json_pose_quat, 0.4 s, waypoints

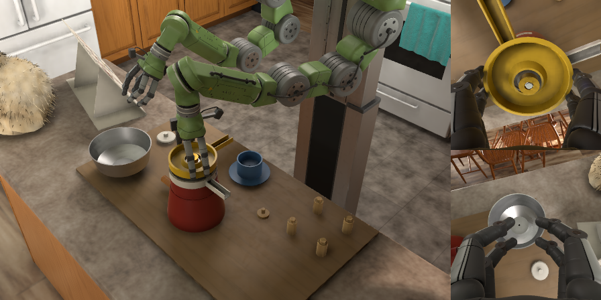R 583 -285 249, 62 -17 -77, -27 -96 0, 30, tips 19 -23 147, 18 22 147, -18 23 147, -18 -23 147. L 616 29 216, -2 -1 -100, 42 91 -2, 123, tips 18 73 146, 18 -66 148, -18 -66 148, -18 71 146. Base. Camera 1249 840 1057, -53 -57 -63, -72 69 -1
{"right": {"position": [0.583, -0.285, 0.249], "rotation": [0.045, 0.932, -0.126, 0.337], "gripper": 0.030, "thumb": [0.019, -0.023, 0.147], "index": [0.018, 0.022, 0.147], "middle": [-0.018, 0.023, 0.147], "ring": [-0.018, -0.023, 0.147]}, "left": {"position": [0.616, 0.029, 0.216], "rotation": [0.008, -0.217, -0.976, 0.009], "gripper": 0.123, "thumb": [0.018, 0.073, 0.146], "index": [0.018, -0.066, 0.148], "middle": [-0.018, -0.066, 0.148], "ring": [-0.018, 0.071, 0.146]}, "base": [0.000, 0.000, 0.000]}

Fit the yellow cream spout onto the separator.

{"right": {"position": [0.584, -0.285, 0.250], "rotation": [0.047, 0.932, -0.128, 0.337], "thumb": [0.019, -0.024, 0.147], "index": [0.018, 0.023, 0.147], "ring": [-0.018, -0.022, 0.147]}, "left": {"position": [0.616, 0.029, 0.209], "rotation": [0.002, -0.217, -0.976, 0.005], "gripper": 0.108, "thumb": [0.018, 0.068, 0.148], "index": [0.018, -0.049, 0.151], "middle": [-0.018, -0.051, 0.151], "ring": [-0.018, 0.048, 0.151]}}
